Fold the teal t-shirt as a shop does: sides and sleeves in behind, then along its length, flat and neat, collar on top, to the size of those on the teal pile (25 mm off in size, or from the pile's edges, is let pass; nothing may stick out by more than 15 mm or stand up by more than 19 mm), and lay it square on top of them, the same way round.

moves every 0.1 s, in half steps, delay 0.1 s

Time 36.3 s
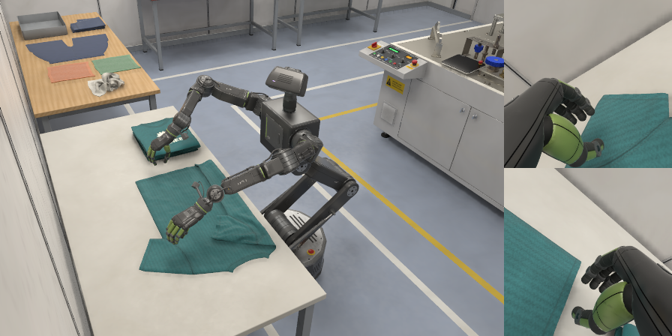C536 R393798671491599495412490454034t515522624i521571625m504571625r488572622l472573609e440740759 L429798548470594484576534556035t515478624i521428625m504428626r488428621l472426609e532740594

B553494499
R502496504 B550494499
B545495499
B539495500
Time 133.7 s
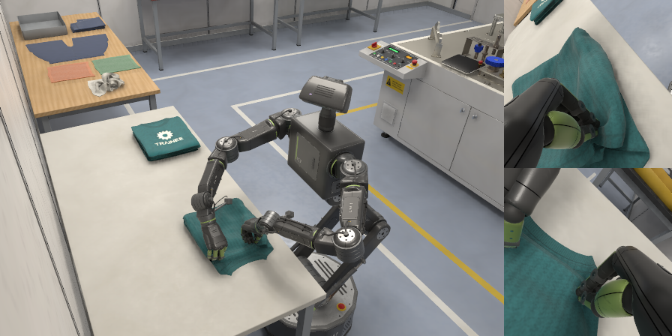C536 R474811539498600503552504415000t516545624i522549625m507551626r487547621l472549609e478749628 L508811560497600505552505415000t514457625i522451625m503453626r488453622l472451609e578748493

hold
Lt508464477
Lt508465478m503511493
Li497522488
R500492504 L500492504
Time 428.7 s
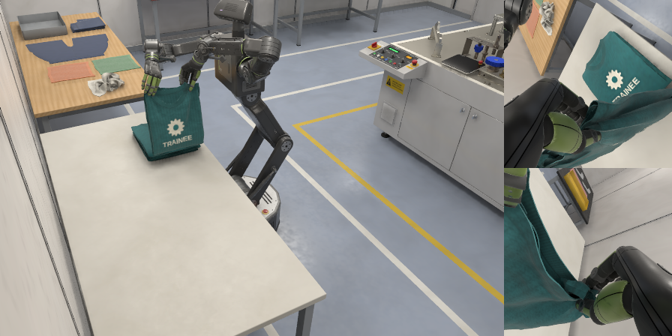C536 R391721696474588461546476415002t514535625i522552626m505551628r487547622l472549609e387715803 L430724717474588460547475415002t515465626i522446626m504449626r487453622l472451609e520664687

R509494491 L509496491500500500500e508510493 B500493501
R506496494 L507498491e508510493 B500494500
R508496493 L506498494e506506496 B500495500
R504500496 L504498496 B500496500
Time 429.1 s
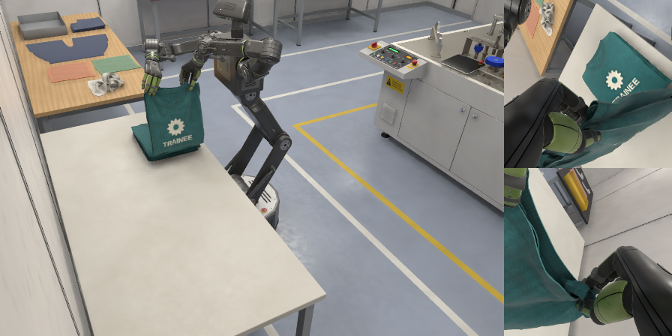C536 R391721696474588461546476415002t514535625i522552626m505551628r487547622l472549609e387714803 L430724717474588460547476415002t515465626i522446626m504449626r487453621l472451609e521666688

R502498498 L504496498 B500497500
hold
hold
hold
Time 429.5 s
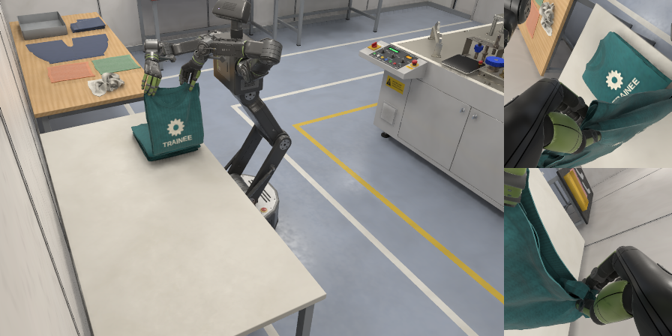C536 R391721696474588461546476415002t514535625i522552626m505551628r487547622l472549609e387714803 L430724717474588460547475415002t515465626i522446626m504449626r487453621l472451609e521667689

hold
hold
hold
hold
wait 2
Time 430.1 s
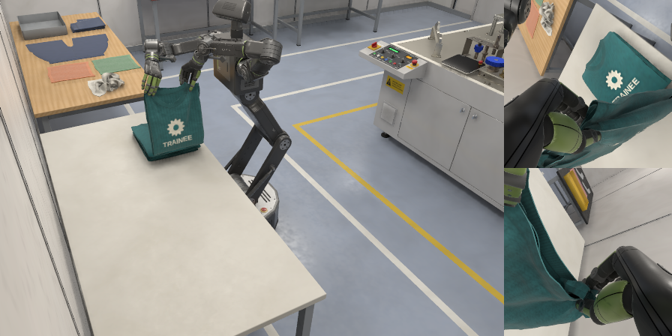C536 R391721696474588461546476415002t514535625i522552626m505551628r487547622l472549609e387714803 L430724717474588460547475415002t515465626i522446626m504449626r487453621l472451609e521667689

B500496500
B500484499
B500473499
B500471499
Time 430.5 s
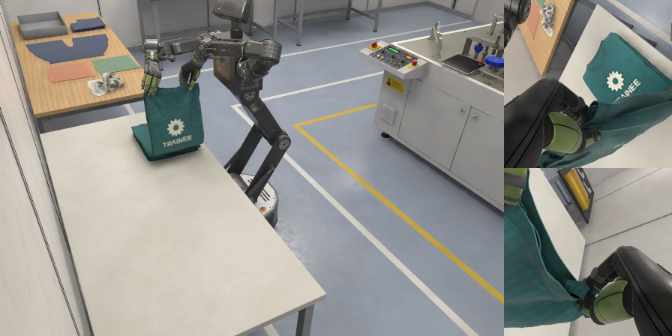C536 R390721698474588461546476414002t514535625i522552626m505551628r487547622l472549609e386714806 L429725719474588461547476415002t515465626i522446626m504449626r487453621l472451609e519667691

B500481499
hold
hold
hold
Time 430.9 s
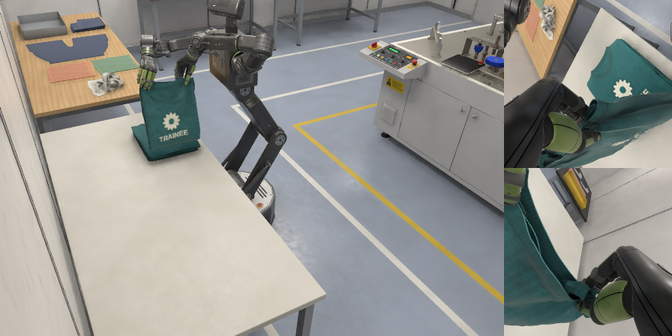C536 R384720709474588460546475415002t514535625i522552626m505551628r487547622l472549609e382714814 L423724730474588460546474415002t515465626i522446626m504449626r487453621l472451609e515667699

hold
hold
hold
hold
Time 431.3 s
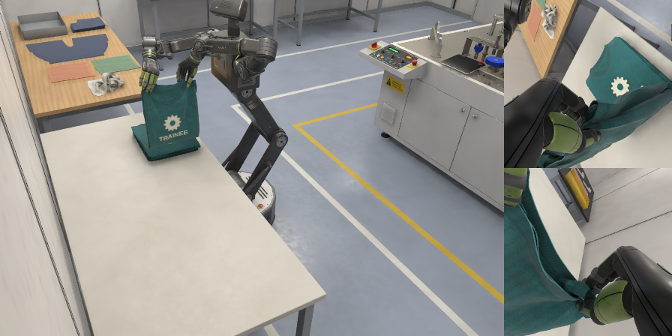C536 R386721705474588461546476414002t514535625i522552626m505551628r487547622l472549609e382714813 L425724726474588461546476415002t515465626i522446626m504449626r487453621l472451609e516667698

hold
hold
R504498498
hold
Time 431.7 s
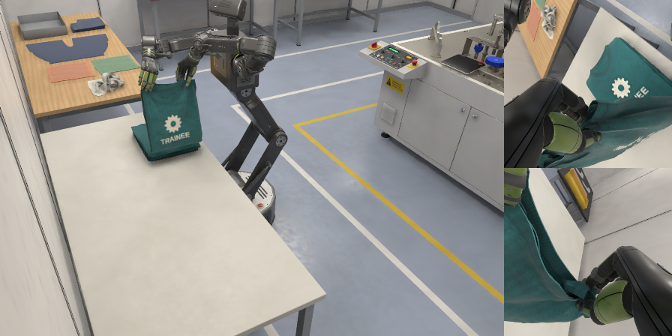C536 R386721706474588461546476415002t514535625i522552626m505551628r487547622l472549609e382714813 L424724726474588460546476415002t515465626i522446626m504449626r487453621l472451609e515667698

hold
R500502506 L500502506
R504510500e500500500 L502510500e499514490
R508520495498500498500e496500504 L506520496498500498500e495524482
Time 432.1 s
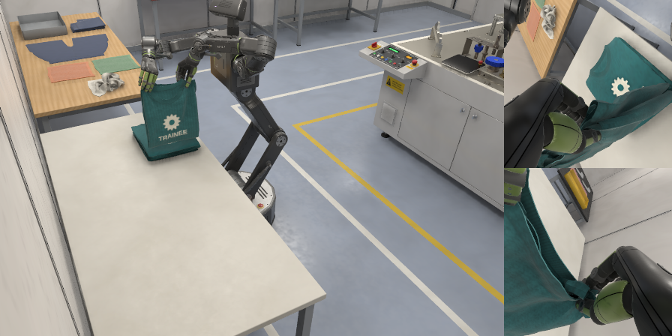C536 R386722706474588461546476415002t514535625i522552626m505551628r487547622l472549609e382714813 L424725727474588460546475415002t515465626i522446626m504449626r487453621l472451609e515667698

R508528495496500498500e493502511 L506528496496500498500e490526479
R501528508494500498500e486506523 L499528508496500498500e481516485
R490522525494500498500e482512531 L490522523496500498500e467500494
R485518535496500496500e482518533 L484518533494500498500e460492499
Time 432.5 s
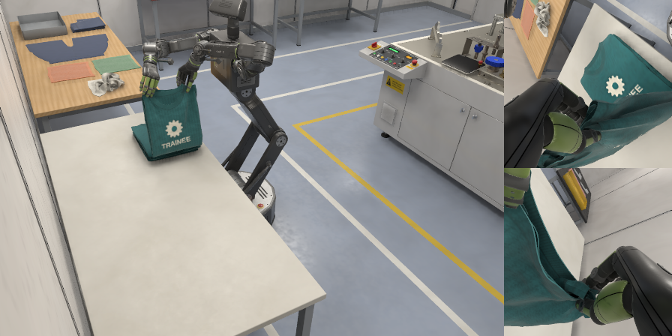C536 R386728706475587458545473415002t514535625i522552626m505551628r487547622l472549609e380715816 L425731726475588459546473415002t515465626i522446626m504449626r487453621l472451609e513672695

R483514537496500496500 L483514537494500498500e456490499
R485514535496500498500 L485516535496500498500e456494499
R486516531494498498500 L486518531496500498500e454494501
R488518531494498496500 L488518529494500496500e452496502
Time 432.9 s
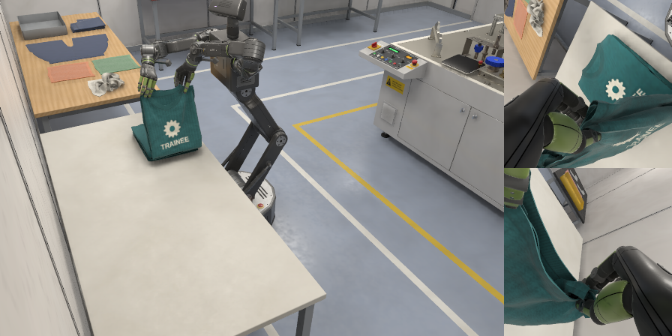C536 R382732713476586455545469416002t514535625i522552626m505551628r487547622l472549609e376719825 L421735733477586455545469416002t515465626i522446626m504449626r487453621l472451609e504669695

R486520531494500496500 L486518531494500496500e448498502
R486520533e494534531 L484520531494500498500e448498504
R484520533496500498500e496536528 L484520531494500498500e451492510
R486520531494500496500 L486520531496500498500e451486518
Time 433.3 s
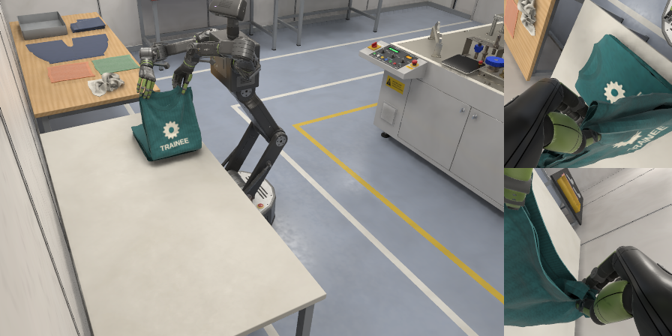C536 R379737719478585452545465418002t514535625i522552626m505552628r487547622l472549609e374726832 L417740739479585451544464418002t515465626i522446626m504449626r487453621l472451609e493668696

R488520531494500496500 L486520531496500498500e454482524
R486520531494500496500 L486520531494500498500
R486522531496500496500 L488520531494500496500
R486522531494500498500 L486520531496500498500
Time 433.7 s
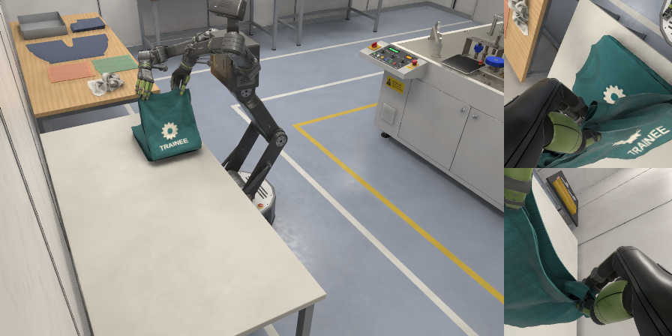C536 R376742725481583448543460419002t514535625i522552626m505552628r487547622l472549609e373732840 L414745745481583448544460420002t515465626i522446626m504449626r487453621l472451609e482664701

R488522529494500498500 L486522529496500498500
R488522529496500496500 L488524529494500496500
R486522529496500496500 L488522529494500498500
R486524529494500498500 L486522529494500498500
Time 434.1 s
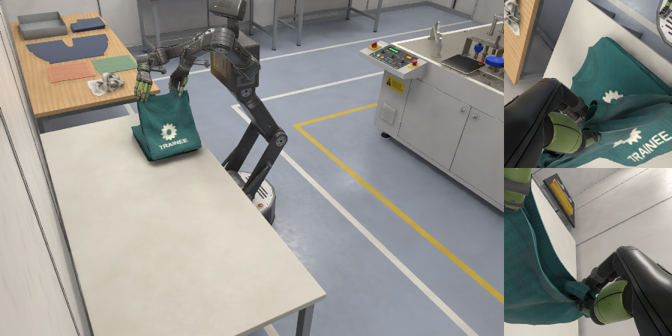C536 R373747731482582445542456421002t514535625i522552626m505552628r487547622l472549609e373738847 L411750751483581445543455421002t515465626i522446626m504449626r487453621l472451609e471662707

R488524529494500498500 L488522529494500498500
R490524529494500496500m500489494 L488524527496500498500
R488524527494500496500 L488524527496500496500e457502535
R490520523 L492520523496500498500
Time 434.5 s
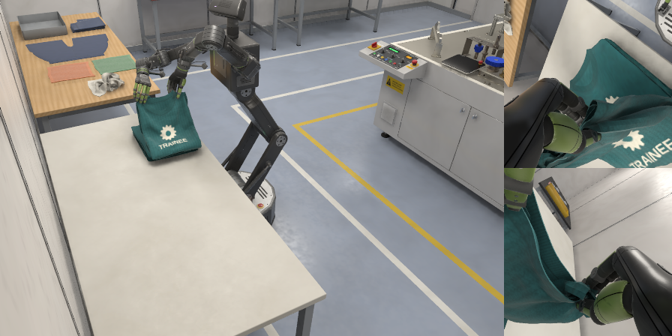C536 R369753737484579441541451423002t514535625i522552626m504551628r487547622l472549609e374743854 L408756757484580441542452423002t515465626i522446626m504449626r487453621l472451609e461662714

R493514517498500498500 L493514517496500498500
R499506510 L499508508
L502502504
R504498500
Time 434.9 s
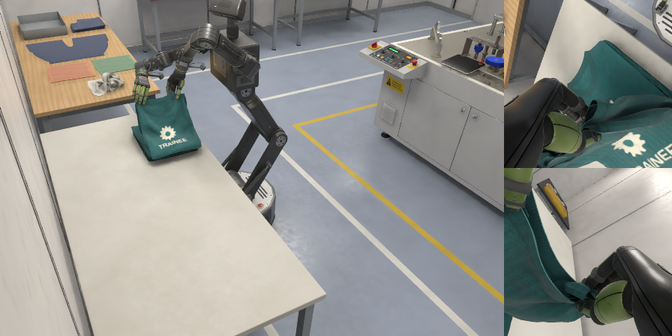C536 R368756740485579440540449424002t514535625i522552626m503551628r487547622l472549609e376746859 L406759760486578439541449424002t515465626i522446626m504449626r487453621l472451609e455662720

hold
hold
hold
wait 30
R500498506498500500500 L498498504
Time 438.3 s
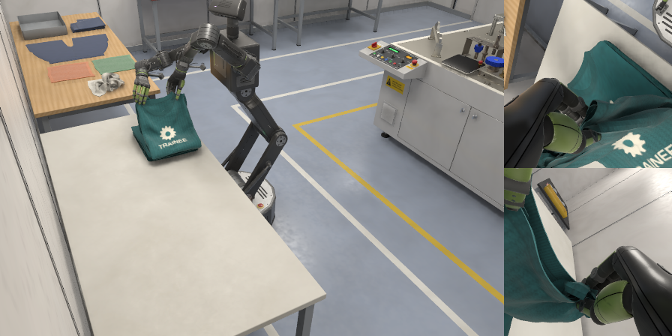C536 R368756740485579440540450424002t514535625i522552626m503551628r487547622l472549609e376747859 L406759760485578440541449424002t515465626i522446626m504449626r487453621l472451609e455662720

R497498512496498500500 L497498510498500500500
R492500521496498498500 L493500519496500498500
R488504527496500498500 L490500525494500498500e473512516
R488506529494500498500 L490502527494502498500e469518514
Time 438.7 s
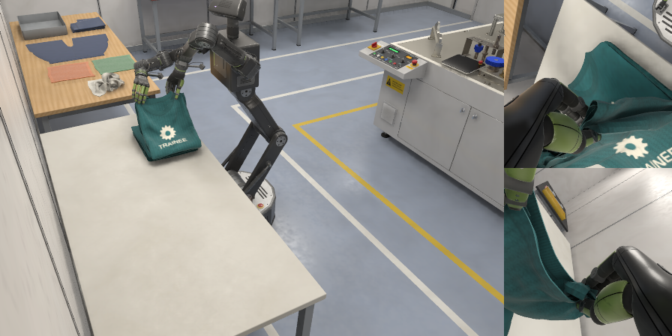C536 R366756743486577438541447425002t514535625i522552626m503551628r487547622l472549609e376748861 L405759762486577438540447425002t515465626i522446626m504449626r487453621l472451609e452662722

R488506527494500496500 L490504525496500498500e469520514
R488508527494500496500 L490506523496500496500e467526513
R488510525 L490508523494500496500e467532511
R490514523496500498500 L492510523494500498500
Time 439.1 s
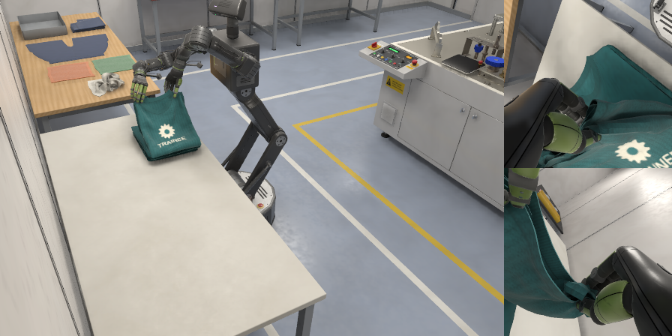C536 R363758749488575434539443428002t514535625i522552626m503551628r487547622l472549609e378751866 L402761768488575435539443427002t515465626i522446626m504449626r487453621l472451609e446667725

R492514523494500496500 L492514523496500498500
R492516521 L492516523496500498500
R491520519496500498500 L493518519496500498500
R493522519496500498500 L493520517496500498500e473528516
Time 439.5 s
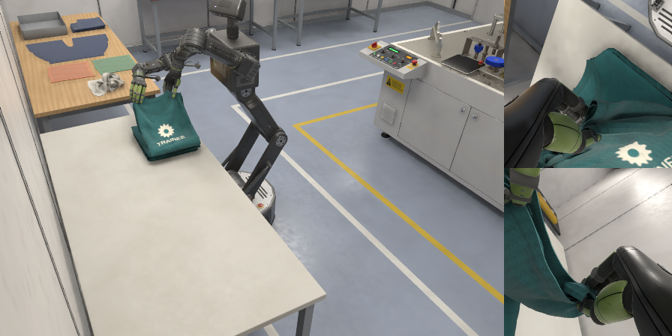C536 R360762753489572432538440430002t514535625i522552626m503551628r487547622l472549609e381755870 L399764773489573432538440430002t515465626i522446626m504449626r487453621l472451609e439671730

R495522516496500498500 L493522515496500498500e470540506
R495516510 L497518510e478536500
R498512506498500498500 L499512508498500500500e484526501
R502504504 Le492516501
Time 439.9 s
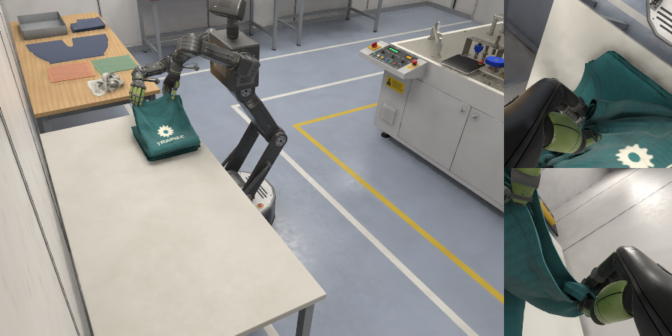C536 R358766757490571430537437432002t514535625i522552626m503551628r487547622l472549609e384758872 L398769775490571430537438431002t515465626i522446626m504449626r487453621l472451609e434678733

hold
hold
R502496498
hold
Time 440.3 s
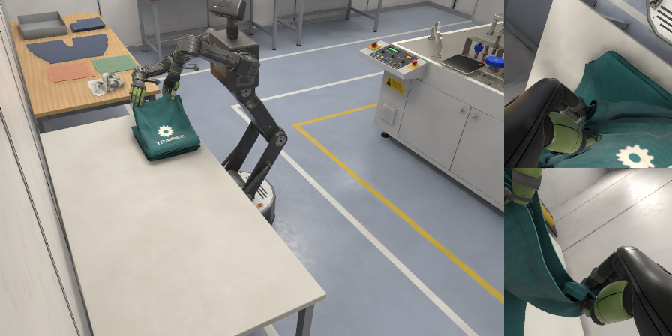C536 R358767757490570430537437432002t514535625i522552626m503551628r487547622l472549609e384759873 L398769776490571430537437431002t515465626i522446626m504449626r487453621l472451609e433679733

hold
hold
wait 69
R500498506 L500498506498500498500
R497498512498500500500 L497498512e488518505
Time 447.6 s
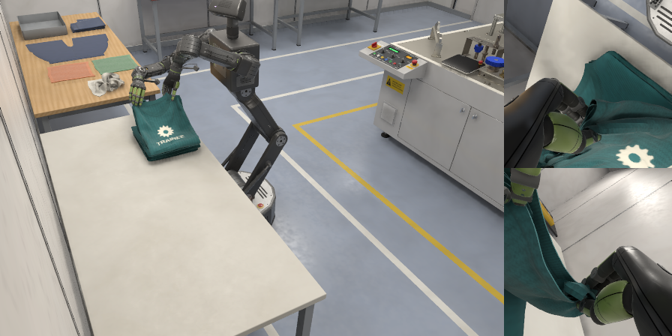C536 R358767757490570430537437432002t514535625i522552626m503551628r487547622l472549609e384759873 L398769776490571430537437431002t515465626i522446626m504449626r487453621l472451609e433679733

R491500519 L495500518498500498500e482534503
R490502523496498498500 L492504523496500498500e479538510
R490504525496498498500 L490506525496500496500e477536520
R490510525496500498500 L492508523496500496500e480534522
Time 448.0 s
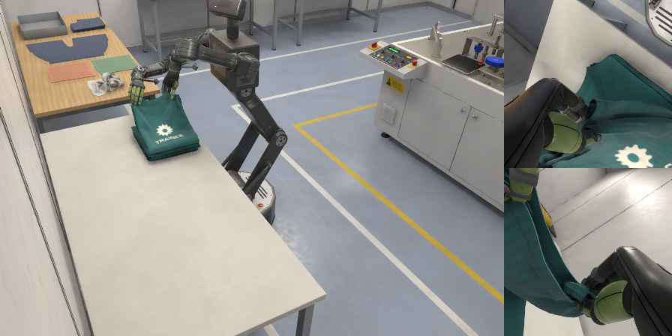C536 R356767761491569428537435433002t514535625i522552626m503551628r487547622l472549609e386760875 L396770780491569428536435433002t515465626i522446626m504449626r487453621l472451609e430685735

R492514521496500496500 L493514519494500498500e482532521
R495520516496500496500 L495520514494500498500e484532521
R497524512496500498500 L497522510496500498500e485540513
R497526510496500498500 L499524510496500498500e486548505
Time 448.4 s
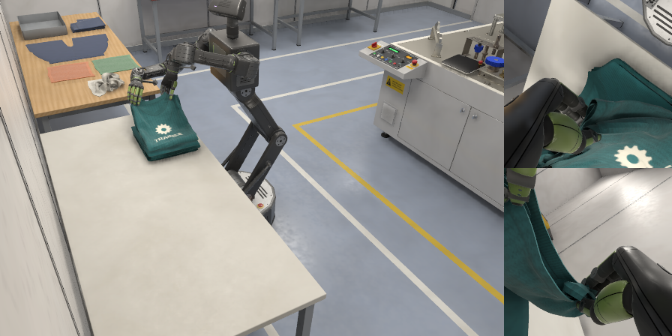C536 R354771766493567426535432436002t514535625i522552626m503551628r487547622l472549609e388763877 L393773784493566426534432436002t515465626i522446626m504449626r487453621l472451609e426692739

R497524508496500498500 L497524508e488542507
R497526508496500498500 L499524508496500498500e489536515
R497526508496500498500 L499524508496500498500e491536513
R499528508496500498500 L499526508496500498500e491534517
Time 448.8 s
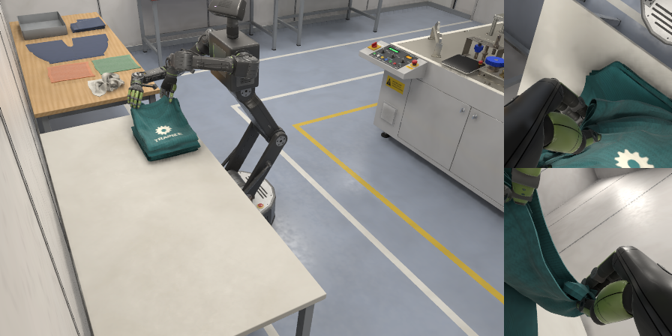C536 R352777768494564424534429438002t514535625i522552626m503551628r487547622l472549609e391766876 L392779786494564424533429438002t515465626i522446626m504449626r487453621l472451609e423701741

R499526508496500498500 L499526508496500498500e493532515
R499526508496500496500 L498524506494500498500e493534517
R498526506496500496500 L498524504494500498500e495540512
R498526506496500498500 L498524506496500496500e495538514
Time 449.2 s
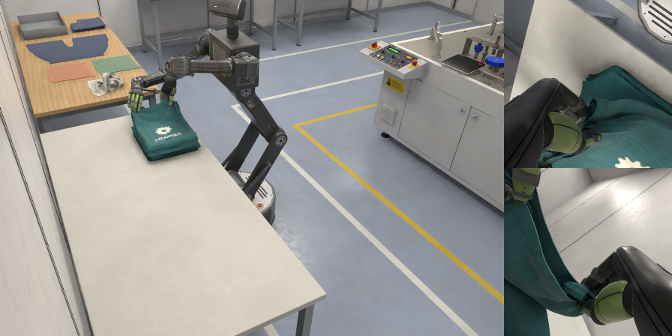C536 R351783770495562422533427440002t514535625i522552626m503551628r487547622l472549609e394769875 L391785788495562421532426440002t515465626i522446626m504449626r487453621l472451609e421708744

R500522504496500498500 L500520504e495530510
R500514502 L502514502498500500500e500522506
L504508500e498516506
hold
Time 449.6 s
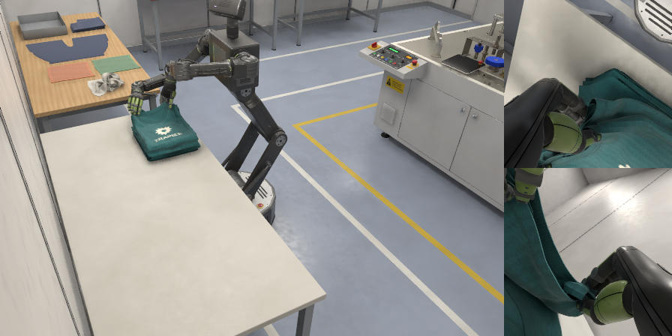C536 R351789771496560420531424442002t514535625i522552626m503551628r487547622l472549609e396772873 L391790789496560420531424442002t515465626i522446626m504449626r487453621l472451609e421715746

hold
hold
hold
L502498498
hold
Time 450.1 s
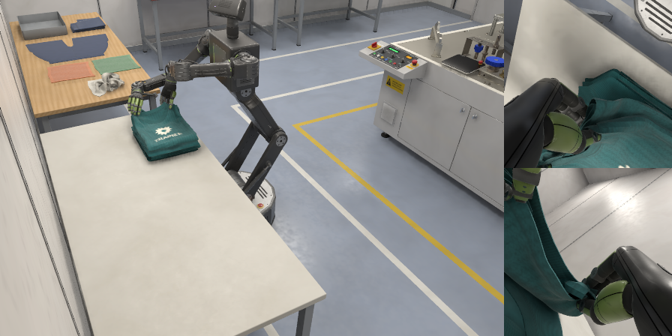C536 R351789771496560420531425442002t514535625i522552626m503551628r487547622l472549609e396772873 L391790789496560420531424442002t515465626i522446626m504449626r487453621l472451609e421716747

R502498498 L502498498
hold
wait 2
R504502500498500500500 L502502500498500498500
R504510502 L502508502e500522504
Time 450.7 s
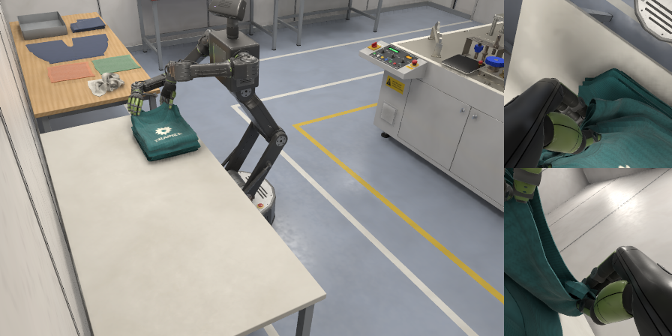C536 R350789770496560420531425442002t514535625i522552626m503551628r487547622l472549609e396772873 L391790789496560420531424442002t515465626i522446626m504449626r487453621l472451609e421716746

R504518506498500498500 L502516504498500498500e500530506
R504522506496500498500 L502520502496500498500e501532510
R504524506496502498500 L502522502496502498500e501532512
R504524504496502498500 L502522502496502500500e501532514
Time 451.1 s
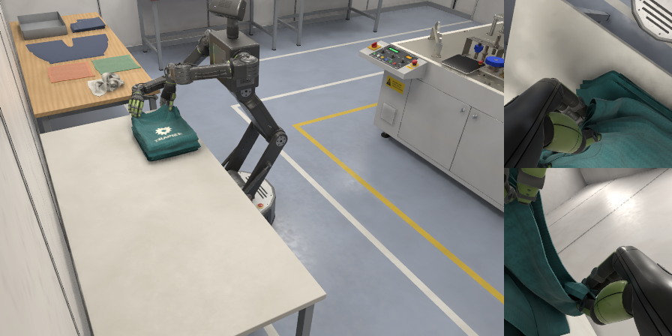C536 R351793771496558419531423444002t514535625i522552626m503551628r487547622l472549609e397774872 L391793789497558418530423444002t515465626i522446626m504449626r487453621l472451609e421721748

R504526502496500498500 L504524502496500500500e503534512
R502524500496500498500 L504522502496500498500e503528512
R502518500498500498500 L502518500e503526510
R502512500 L502512500e504522502
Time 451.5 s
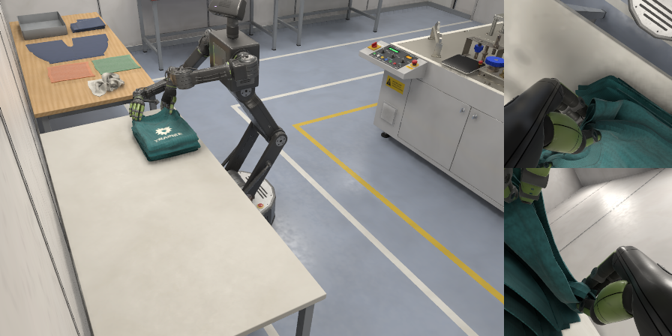C536 R351798772497555417529421446002t514535625i522552626m503551628r487547622l472549609e399776870 L391799790497555417528421446002t515465626i522446626m504449626r487453621l472451609e421728750

R502506500 L504506498500500500500e502514502
hold
hold
hold
hold
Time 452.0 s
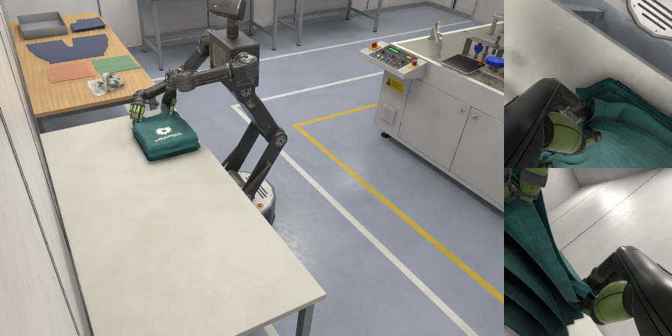C536 R351801772497555417528420446002t514535625i522552626m503551628r487547622l472549609e399776868 L391801790497555416528420447002t515465626i522446626m504449626r487453621l472451609e422731750

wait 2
R504496498 Lr500500501
Rt503517494i498492497m501496496r500505500l499505501 L502496498t501484494i499506497m500501498r500495501l499495501e502514500
R504496498t502502498i499506500m501510499r500510500l498513501 L504494498t500499497i499494499m500491499r500486501l499488501e504518498
R504494498t501491499i499514499m501515499r499519500l499519500 L506496496t500509499i500484501m500485500r499483500l500482500e504516498
R504492496t502488500i500514498m501514499r500514500l500514500 L504494496t500511499i500487499m501486499r500483500e504514498
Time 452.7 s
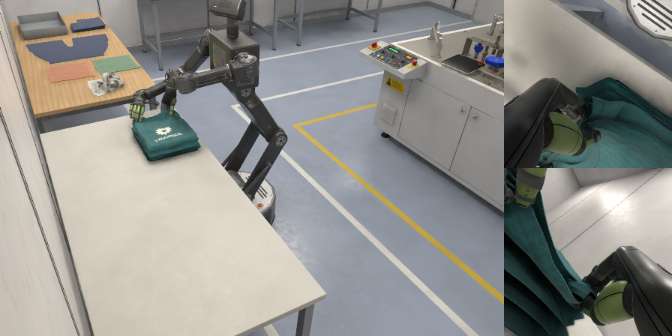C536 R351800772497555417528420446006t514536624i521557627m503557626r487554622l471557610e399776869 L391800790497555416528420447007t515464624i521442626m503443625r487444623l471443610e422733750

R506492496t501488501i500513499m501509499r501509499l501507499 L504494494t500511500i500491499m501490499r500491499l501494499e504514496
R506492496t500495501i500505500m500504499r501505500l501505499 L506492494t500504500i500498499m500496500r501496499l501495499e504512494
R504492496t500499500 L506492496e502512500
R504492496t500501500i500498500 L504494498e504512498
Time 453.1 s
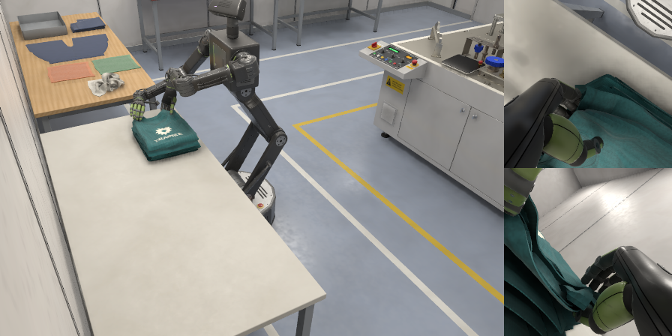C536 R351799771497555417528420446031t515524625i521570625m504569625r488567622l472569609e400776869 L391799789497555417528420446029t515475624i521431625m504431625r487432622l472431609e423735748

L504494498e504512498
R504496500t500501500 Le502508500
hold
L502498498500498500500
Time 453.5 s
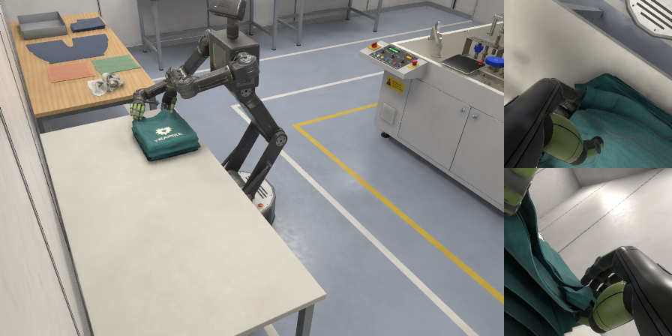C536 R352798771497555417528421446029t515525624i521568625m504569625r488569622l472571609e399776869 L392798788497555416528420446029t515475624i521431625m504431625r488431621l473429609e424738747

hold
hold
B500497500
B500488499
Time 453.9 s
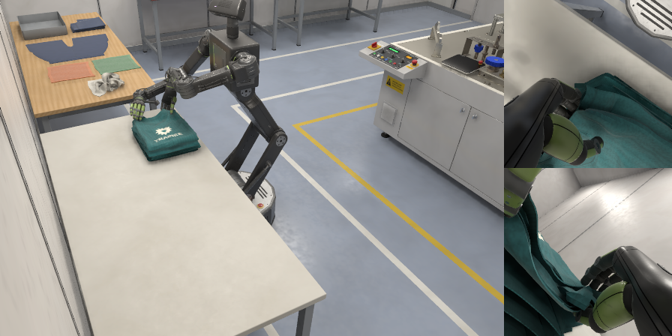C536 R352798771497555417528421446029t515525624i521568625m504569625r488569622l472571609e399776869 L391798788498555416528420447029t515475624i521431625m504431625r488431621l473429609e424738747

B500475499
R498498506 B501465499
B501462499
B501467499
